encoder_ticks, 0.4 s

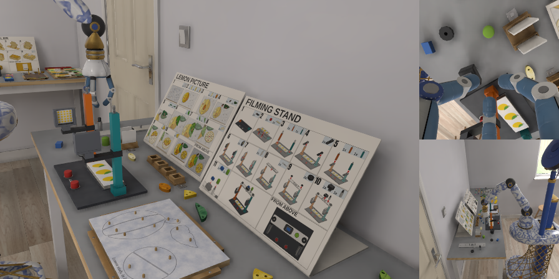R joints 8 25 -1 111 0 44 55, 481 -64 179, 0 -1 -100, 46 -89 1, 27, tips 0 -22 146, 19 11 146, -18 11 146. Torso joints 589. Base. Camera 167 -1270 476, 51 79 -33, 85 -53 4
2138,2334,2041,3311,2044,2548,2670,27,0,-22,146,19,11,146,-18,11,146,589,0,0,2048

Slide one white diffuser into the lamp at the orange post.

2066,2517,1982,3106,2104,2568,2930,28,0,-22,146,18,11,147,-19,11,146,589,0,0,2048
